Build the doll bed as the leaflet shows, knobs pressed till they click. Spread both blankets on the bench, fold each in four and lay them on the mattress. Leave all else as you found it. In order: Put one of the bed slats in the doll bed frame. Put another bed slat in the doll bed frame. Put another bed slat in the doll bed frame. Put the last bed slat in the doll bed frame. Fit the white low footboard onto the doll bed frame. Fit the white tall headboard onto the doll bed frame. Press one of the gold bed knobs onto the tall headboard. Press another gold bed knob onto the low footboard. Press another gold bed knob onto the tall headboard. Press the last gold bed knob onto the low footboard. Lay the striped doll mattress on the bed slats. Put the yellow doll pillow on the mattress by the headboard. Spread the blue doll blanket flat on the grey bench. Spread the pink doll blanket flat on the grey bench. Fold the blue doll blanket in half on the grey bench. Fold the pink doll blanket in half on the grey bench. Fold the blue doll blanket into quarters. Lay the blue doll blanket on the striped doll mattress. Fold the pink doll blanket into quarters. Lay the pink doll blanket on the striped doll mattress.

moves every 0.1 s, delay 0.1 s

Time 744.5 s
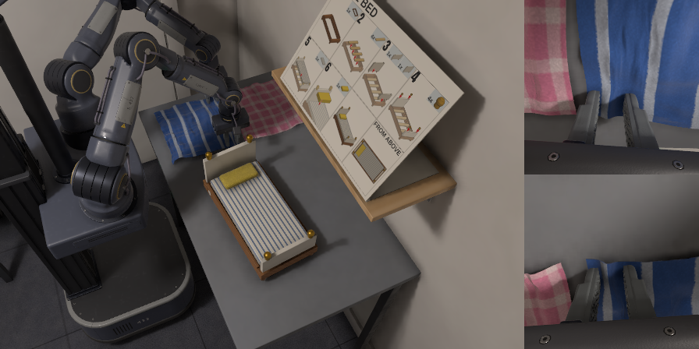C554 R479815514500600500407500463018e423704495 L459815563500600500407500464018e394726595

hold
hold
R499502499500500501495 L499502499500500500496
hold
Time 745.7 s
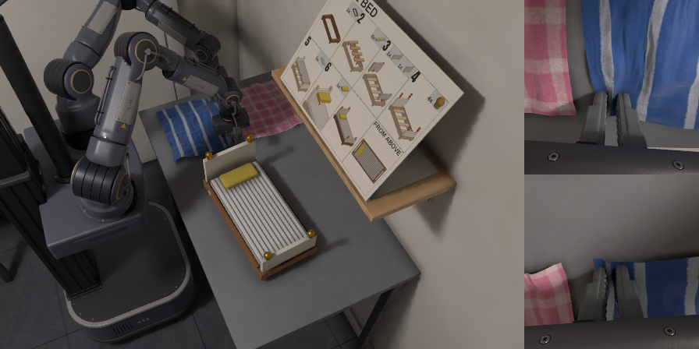C554 R479815514500600500407500463002e424704495 L459815563500600500407500464003e394726595

hold
hold
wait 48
R498500498 L498500499
R498497498 L498497498
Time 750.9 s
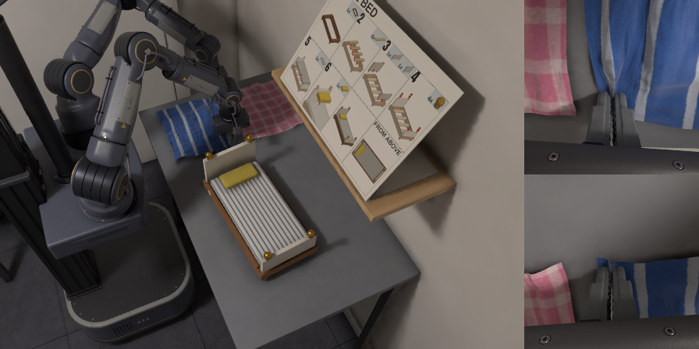C554 R479815514500600500407500463002e424703495 L459815563500600500407501464003e394726595

R499491498 L497491498500499500500e496498501
R499485498500499500500 L497484497
R497480498 L495480497500498500500
R496477497501499499500 L494477497
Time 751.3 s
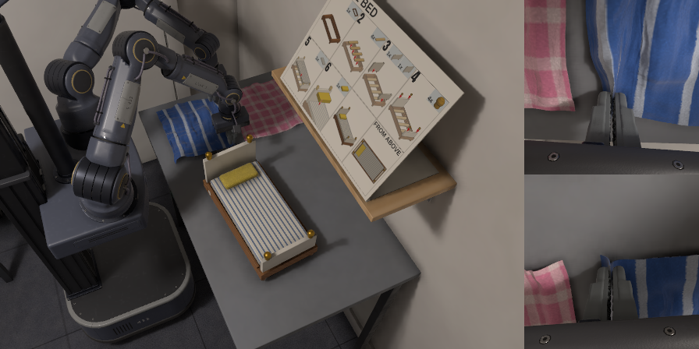C554 R478812514500600500407500463002e422702494 L458812563500600500407500463003e393725595

R494473496501499499500 L492474496501499499500
R492469495501498498500 L490469495501499498500
R491468495 L488468494501499498500e483481497
R490466495501499498500 L487466494501499498500e482481497
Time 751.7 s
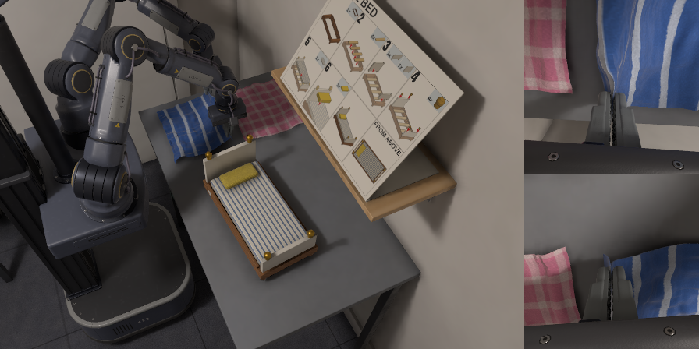C554 R476800512502600501408502461002e415693488 L455800561502600501408502461003e386715593

R490466494501499498500 L488466494501499498500
R489466494501499497500 L488466494501498498500
R490467494501499497500e478486486 L489468494501499498500
R492467495501499497500e479488486 L490467495501499497500
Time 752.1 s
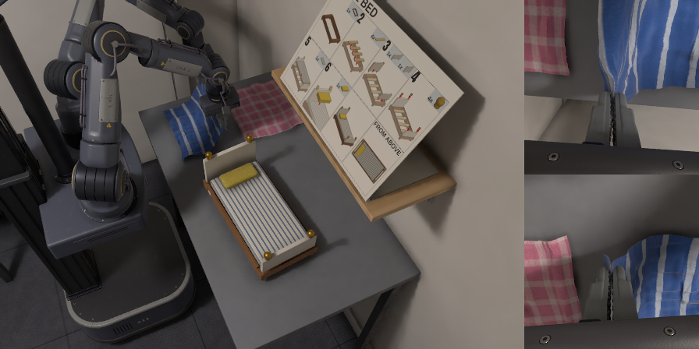C554 R472786510505600502409506460002e406685481 L450786559505600502409506459003e378706590

R494468496501499497500 L493468496501500497500
R496469497501499497500 L495468497502500497500
R496469498501500496500 L496469497502500497500
R497471498502500496500 L497470497502500496500e485487492
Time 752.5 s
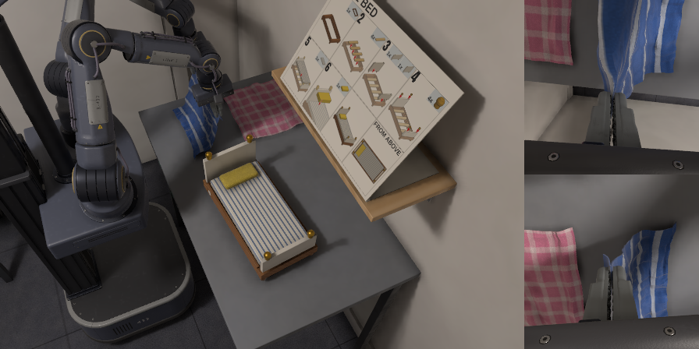C554 R470774509509600504409510459002e401681476 L448775558509599504409510459003e372700587

R497471498502500496500 L497471498501500496500
R498473498502500497500 L497473498501500497500
R498479498501500497500 L498478498501500497500
R498487498 L499486498501500498500
